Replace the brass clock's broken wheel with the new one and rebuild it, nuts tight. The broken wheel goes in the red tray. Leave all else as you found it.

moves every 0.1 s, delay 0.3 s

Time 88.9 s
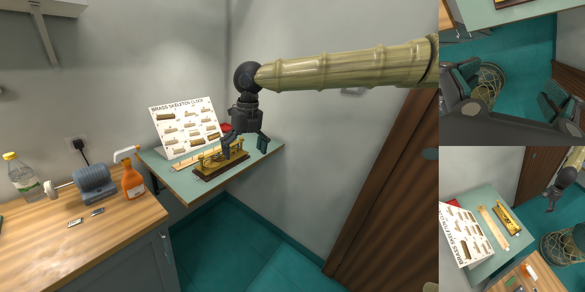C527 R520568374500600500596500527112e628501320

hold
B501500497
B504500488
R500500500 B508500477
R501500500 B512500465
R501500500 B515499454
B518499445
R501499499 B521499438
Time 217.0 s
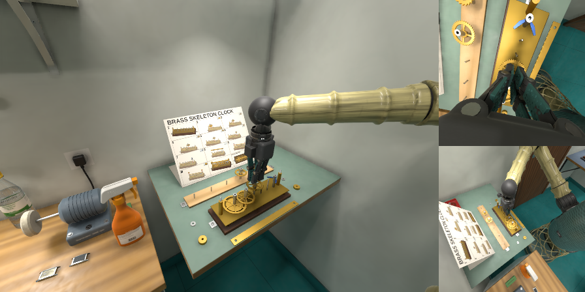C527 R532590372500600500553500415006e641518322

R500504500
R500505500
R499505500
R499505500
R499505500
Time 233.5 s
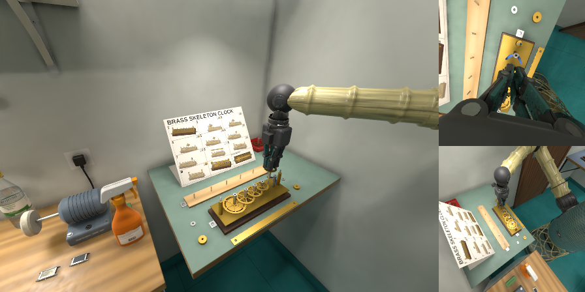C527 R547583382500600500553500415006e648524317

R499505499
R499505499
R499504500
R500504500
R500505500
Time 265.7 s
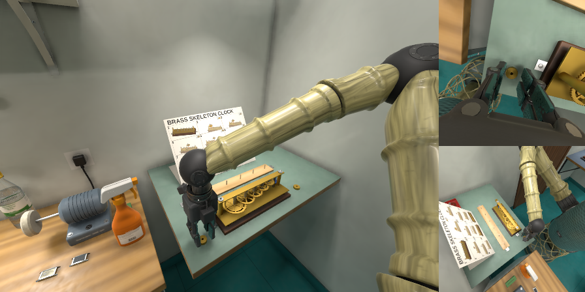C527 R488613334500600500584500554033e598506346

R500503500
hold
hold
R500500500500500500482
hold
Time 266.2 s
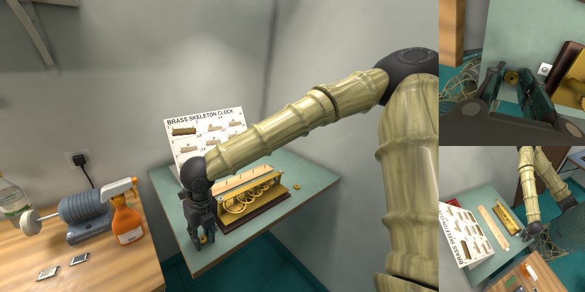C527 R488617334500600500584500554033e596508348

hold
hold
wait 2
R499492500500498500500
R499485500500492500500
R500479499500475500500e511504498
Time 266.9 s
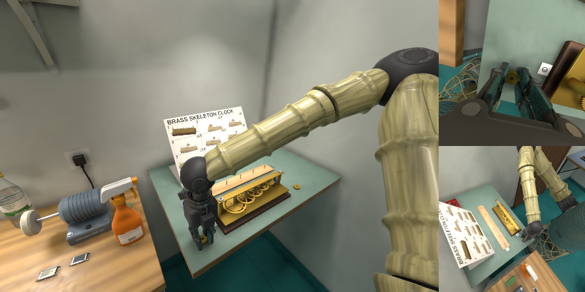C527 R488617334500600500584500554023e596508348

R500476499500458500500e514512502
R500475501500451500500e513514504
R500475500500450500500e512514504
R499475499500448500500e510513504
R500476500500449500500e508513503
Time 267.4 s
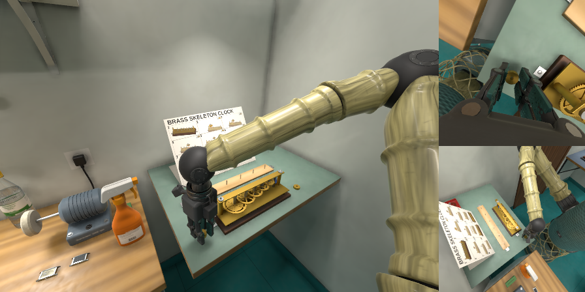C527 R488609333499600500560500580023e600510347

R501475502500449499500e507513504
R502475503500449499500e507513504
R503478505500450500500e509514504
R505481508500453500500e510515504
R508485512500455500500e511518504
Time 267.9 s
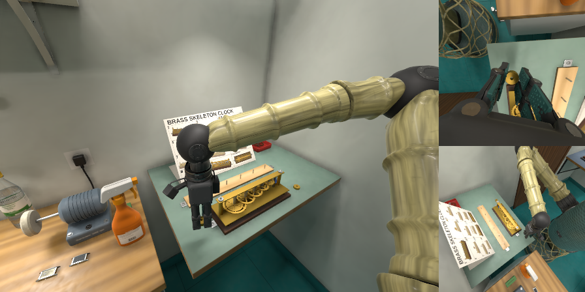C527 R488595334500600500470500595023e606517349

R511489515500454500500e513521504
R512493517500453500500e513522504
R513497518500454500500e513522503
R513500517500454499500e512521503
R513500518500453499500e513522503
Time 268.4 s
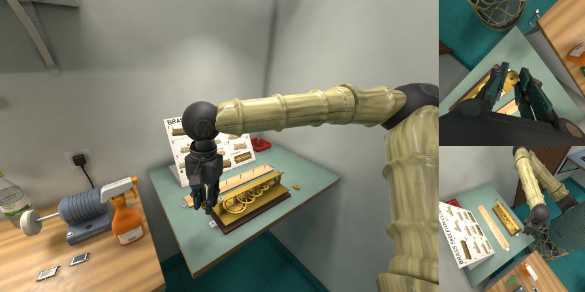C527 R492585339499600500407499536023e612526351

R513501518500455500500e511521502
R511506515500463500500e510518501
R508510511501471500500e508516501
R504510506501484500500
R501506502500495500500
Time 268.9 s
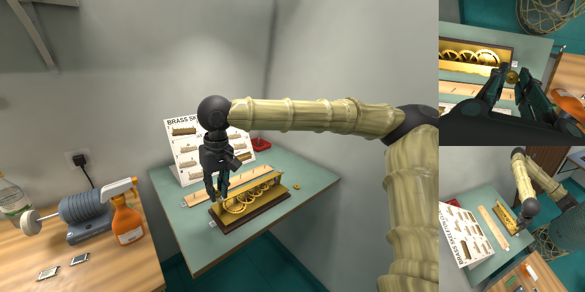C527 R499585349500600499412500452023e619538352

R500503500
hold
hold
hold
hold
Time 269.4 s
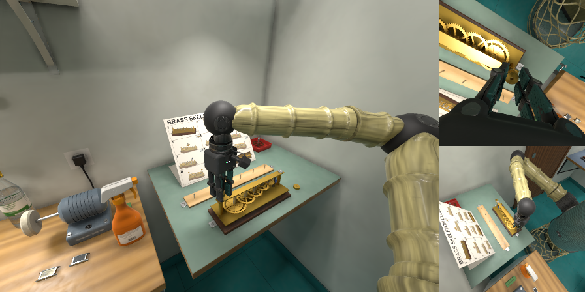C527 R501589353500600500428500430023e622543353

R499500499
R499501499
R500503500
R500504500
R500504500
R499504500
R499504500
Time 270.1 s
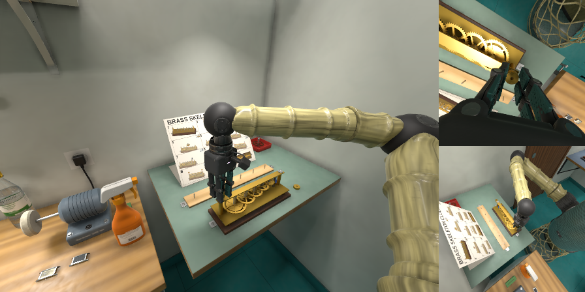C527 R501589352500600500428500430023e622543353

R500502500
hold
hold
R500500500500521500500e500495498
R499500500500543500500e501490496
R499500500501552500500e501488495
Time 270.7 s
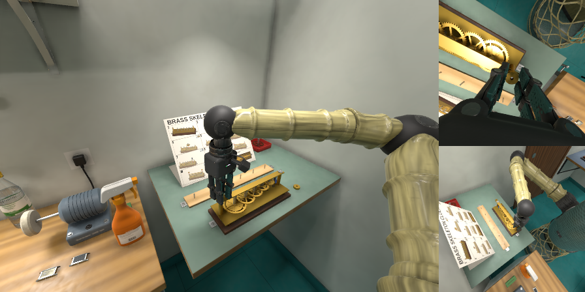C527 R501591352500600500428500430023e622544353

R499500500500552500500
R500500500500552500500e502488494
R500500500500552500500
R500500500500552500500e499489495
R499500500500552499500
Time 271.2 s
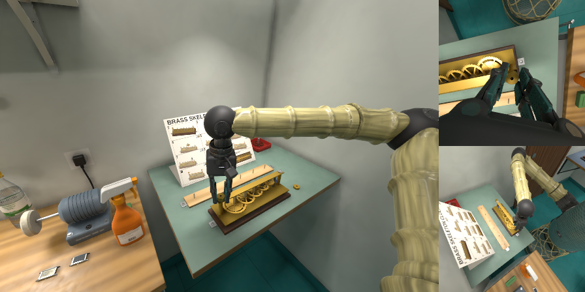C527 R501591352500600500400500503023e622539351

R499500500500551500500e499487494
R499500500500551500500
R500500500500552499500e499486494
R500500500500551499500
R500500500500552500500e497487494
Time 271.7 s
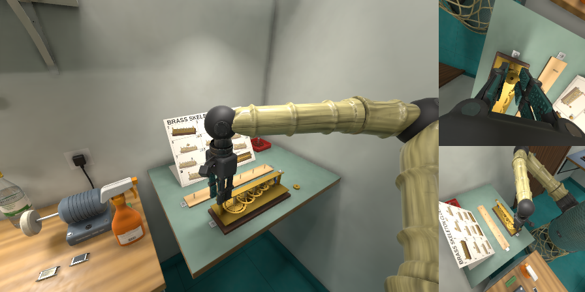C527 R501591352499600500446500584023e622532348

R499500500500552500500
R499500500500552500500e497484492
R499500500500553499500
R500500500500554500500e497483491
R500500500500554500500
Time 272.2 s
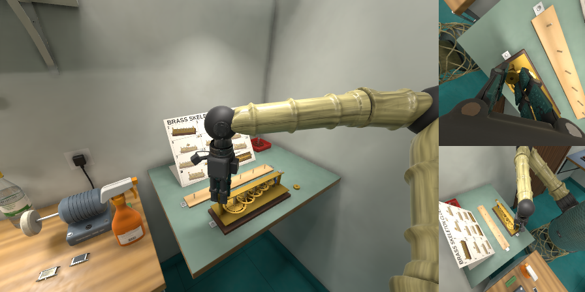C527 R501592352499600500530500595023e621524344

R500500500500554500500e495482491
R499500500500555499500e495482491
R499500500500555500500
R499500500500554500500e493478488
R499500500500553499500e493479489
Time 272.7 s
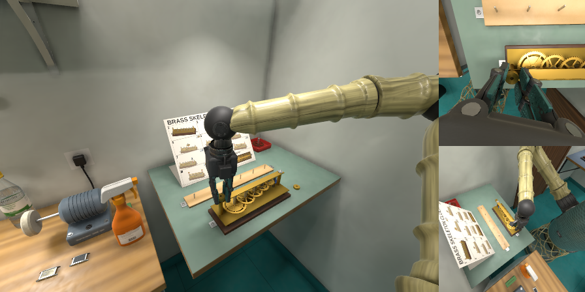C527 R501592352500600500597500526023e620515339

R499500500500554499500
R499500500500548500510e491479487
R499500500500527500500
R500499500500509499500
R500499500
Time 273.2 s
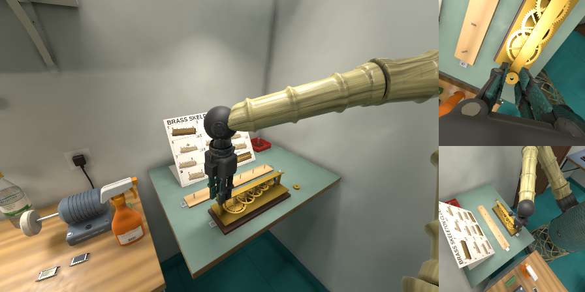C527 R501592352500600500566500425023e616503332

R499499500501493500500
R499500500500473500500e506514509
R500500500500454500500
R501501501500447500500e510524514
R500500499500446500500
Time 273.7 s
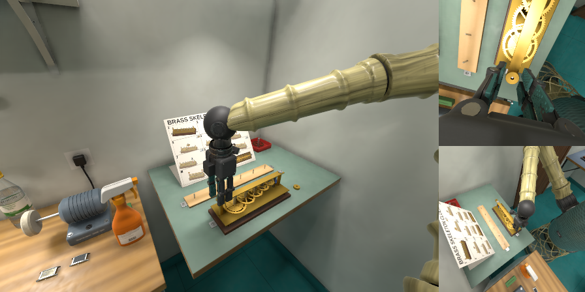C527 R501592352500600501561500421033e615500331

R499500499500447500500e507522513
R499500500500446500500
R500501500500446500500e505521511
R500500500500447500500
R500500500500446500500e504519510
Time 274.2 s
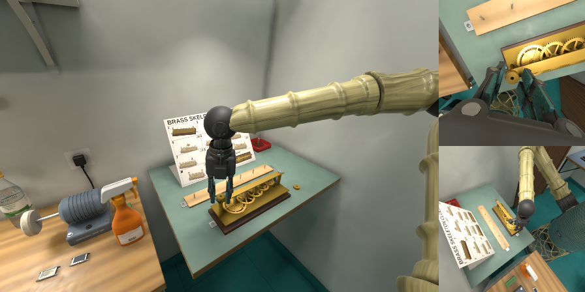C527 R501592352500600501600500508033e619512338

R499500500500446500500
R500501500500447500500e502518509
R500500499500448500500
R500500500500448500500e501516508
R499500500500448500500e502516508
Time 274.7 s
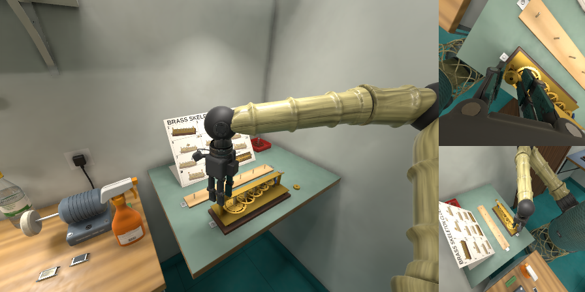C527 R501592352499600500546500589033e621522343

R499500500500449500500e500516508
R500500499500449500500
R500500499500448500500e500514507
R499500500500448500500
R500500501500449500500e500514506
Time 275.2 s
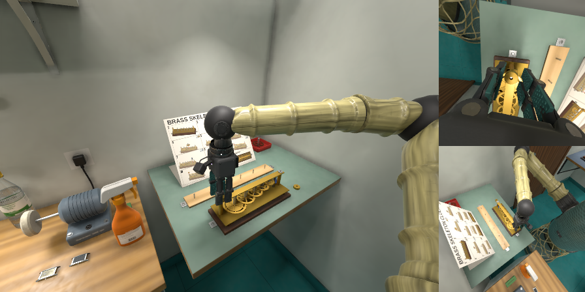C527 R501592352499600500452500588033e622530347

R500500500500449500500
R500500499500448500500e499514506
R499500499500448500500
R499501499500449500500e499513506
R500500500500449500500
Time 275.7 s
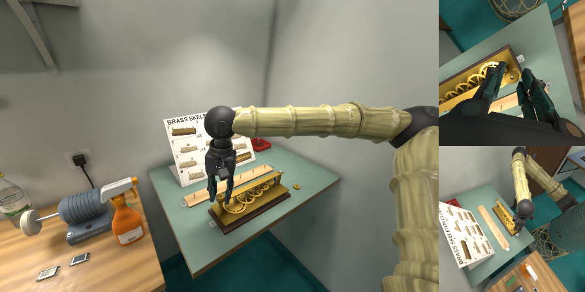C527 R501592353500600500401500510033e622537350

R500500500500458500482e500511504
R499500500500478500500
hold
hold
hold
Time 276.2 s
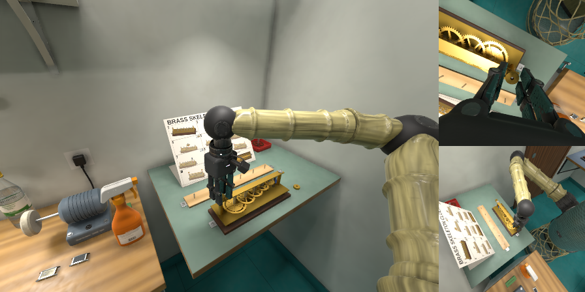C527 R501592352500600500424500435029e622544353

hold
R500500500500522500500
R500500500500543500500e501490496
R500500500500551500500
R500500500500553500500e500488495
R499500500500552500500
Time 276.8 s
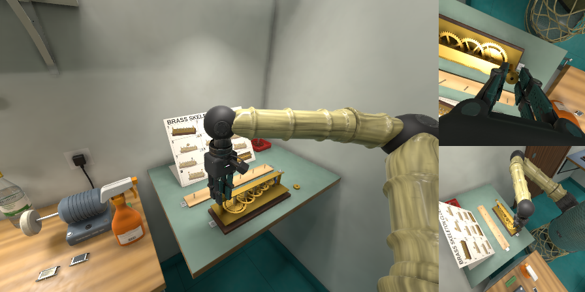C527 R501592352500600500415500447023e622543353

R499500500500551500500e500489495
R499500500500552499500
R499500500500552499500e499485494
R499500500500552500500e500487494
R499500500500552500500
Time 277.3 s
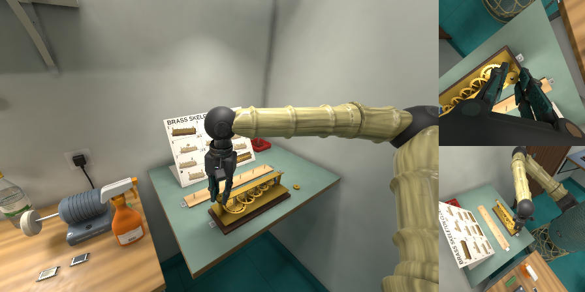C527 R501592352499600500409499540023e622537350

R499500500500551499500e499486494
R499500500500552499500
R499499500500551500500e499486493
R499499500500551500500
R499500500500553500500e498484493
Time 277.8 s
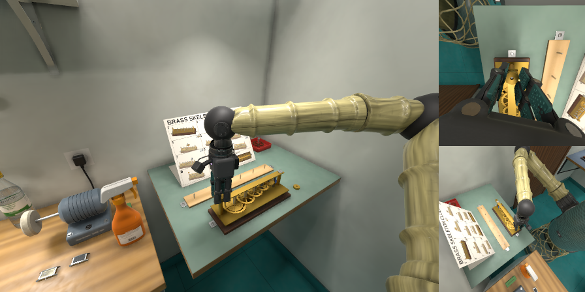C527 R501592352500600500482500598023e622529347

R499500500500554500500
R499500500500554500500e496484492
R499499500500554500500
R499499500500554500500e496482490
R499499500500554500500e495482491
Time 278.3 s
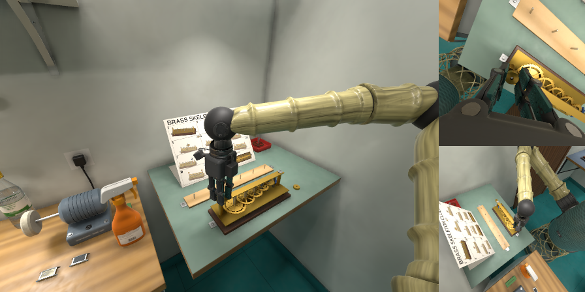C527 R501592352499600500573500569023e621521342

R499499500500554500500
R499499500500554500500e493479488
R499499500500553500500
R499499500500553500500e491479487
R499499500500547499510
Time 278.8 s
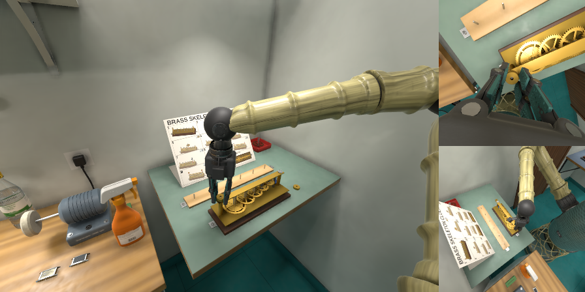C527 R501592352500600500597501474023e618510337

R499499500500528500500
R499499500500509500500
hold
R500500500500493500500e502506504
R500500500500473500500e506515510
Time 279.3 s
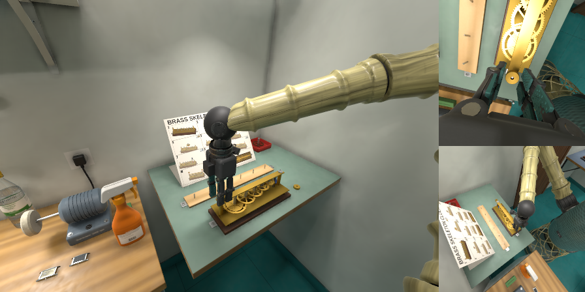C527 R501592352500600500554500416033e615500331

R500500500500454500500e508521513
R500501500500447500500e508523514
R500501500500447500500
R500500500500447500500e506521512
R500500500500446500500
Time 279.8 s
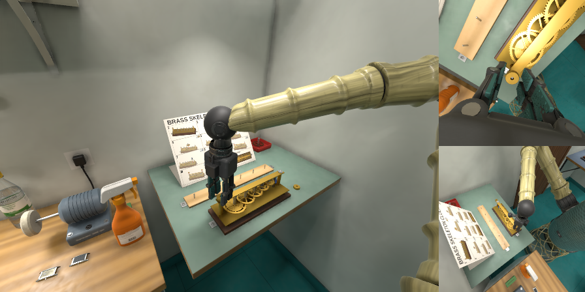C527 R501592352500600500581500441033e617505334

R500500500500446500500e505520511
R499500499500446500500
R499500499500445500500e503519511
R499500500500446500500
R500500500500447500500e503518509
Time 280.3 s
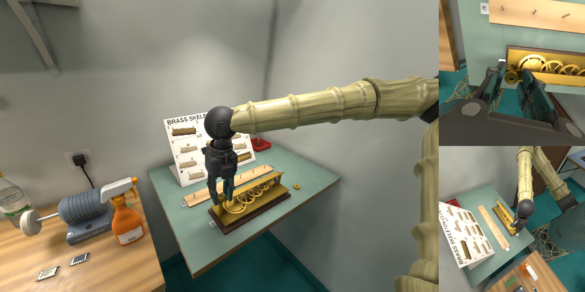C527 R501592352500600500589500546033e620516340

R500500500500448500500
R500500500500448500500e502517508
R499500500500448500500
R500501500500448500500e501515507
R500500499500449500500
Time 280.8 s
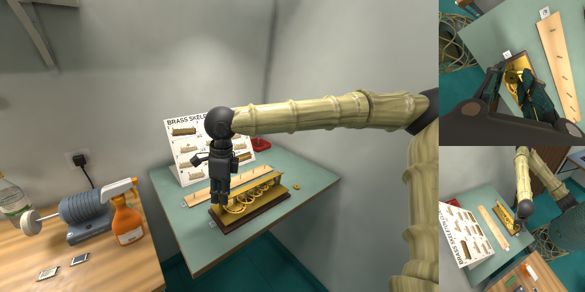C527 R501592352499600500509500600033e622526345

R500500499500448500500e501516507
R499500500500448500500
R500500501500448500500e500514506
R499500500500448500500
R500500499500449500500e500514506
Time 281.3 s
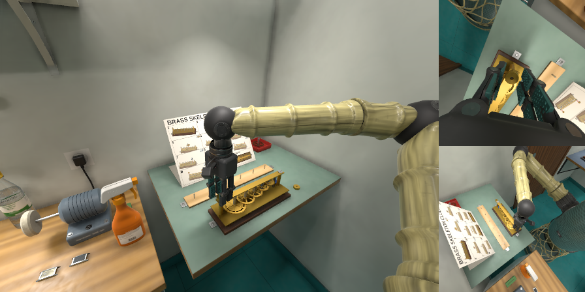C527 R501592352500600500423500563033e622534349

R500500499500448500500
R500500500500448500500e499513505
R499500500500448500500
R499500500500459500481e499512505
R499500499500478500500
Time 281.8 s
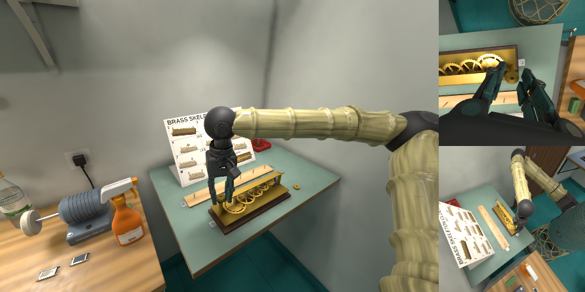C527 R501592352500600500404500471033e622541352

hold
R500500500
hold
hold
R500500500500522500500
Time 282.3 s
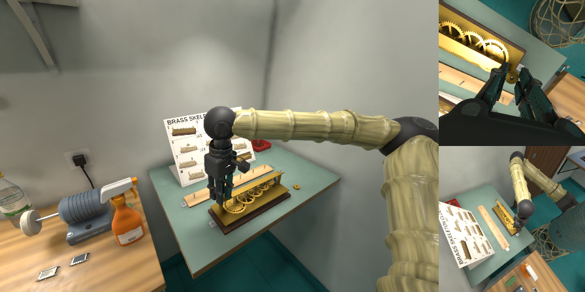C527 R501592352500600500428500430023e622545354

R500500500500543500500
R500500500500551500500e501489495
R500500500500552500500
R500500500500552500500e500488495
R500500500500552500500
R500500500500551500500e500488495
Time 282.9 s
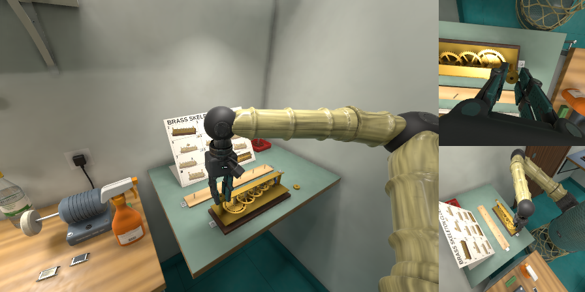C527 R501592353500600500403500474023e622541352

R499500500500552500500
R499500500500552500500e499487494
R499500500500552500500
R499500500500551500500e499487494
R499500500500551500500
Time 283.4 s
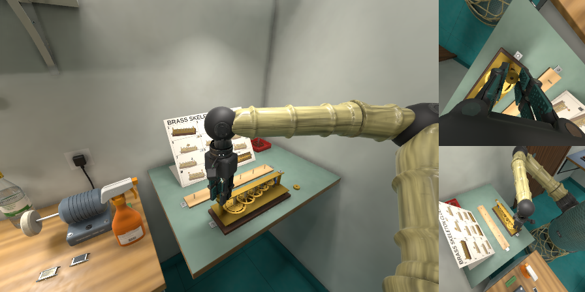C527 R501592352499600500424500565023e622534349

R499500500500552500500e498486494
R499500500500552500500
R499500500500553500500e497485493
R499500500500554500500
R499500501500553500500e496484492
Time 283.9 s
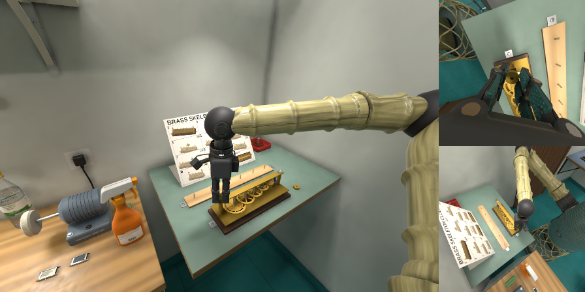C527 R501592352499600500511500599023e622527345

R499500501500554500500
R499500501500555500500e495482491
R499500501500554500500
R499500501500553500500e494481490
R499500501500554500500e494481489
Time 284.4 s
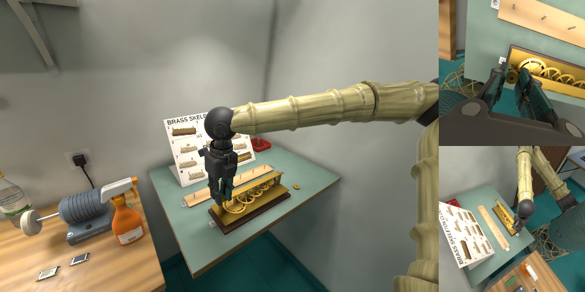C527 R501592352500600500590500544023e620517341

R499500501500555500500e492479488
R499500501500553499500e491478488
R499500501500547499510
R500500501500527500500
hold
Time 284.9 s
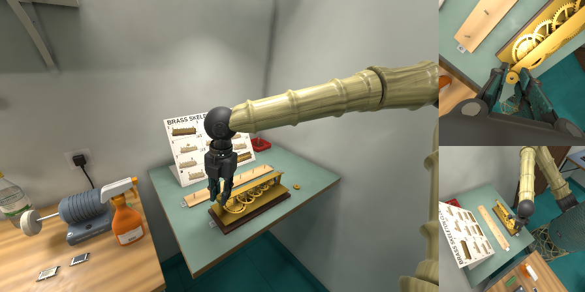C527 R501592352500600500585500447023e617507335

R500500500500501499500
R499499500501493499500e500504504
R499499499501473500500
R501501500500455500500e508520512
R500501500499448500500e508523515
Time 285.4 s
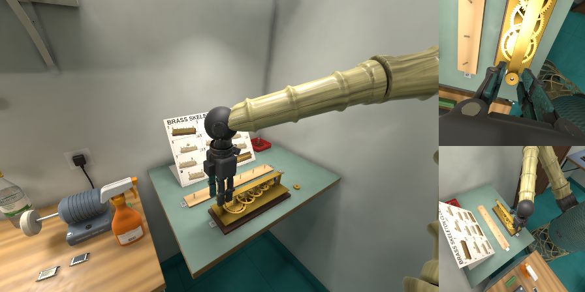C527 R501592352500600500553500415034e615501331

R499500500500445500500e507523514
R499500500500445500500e507522512
R500500499500447500500
R500500500500446500500e505520511
R499500500500446500500
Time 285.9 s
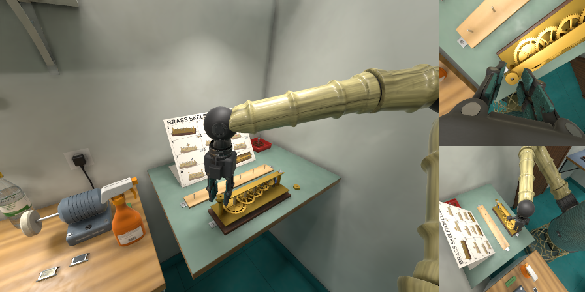C527 R501592352500600500597500478033e619511337

R499501500500446500500e503519510
R500500500500446500500
R500500500500446500500e503518509
R500500499500448500500
R499501499500448500500e501516508
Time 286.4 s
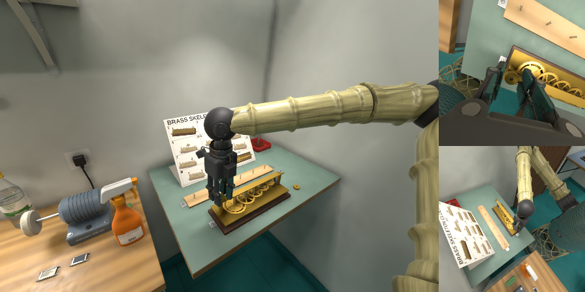C527 R501592352499600500577500563033e621521342

R499500500500448500500
R500499500500449500500e501515507
R500500500500448500500
R500501500500448500500e500515507
R499500500500449500500
